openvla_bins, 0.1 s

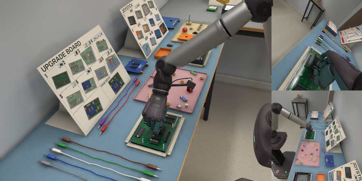R 84 147 959, 3 82 57, -40 54 -75, 4, tips 18 33 106, 19 59 108, 6 44 63, -10 43 56, -22 42 51. Base. Camera 693, -3 -82 -57

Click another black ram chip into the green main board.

129 128 129 128 127 129 1 128 128 128 128 128 128 128 128 128 128 128 128 128 128 128 128 128 128
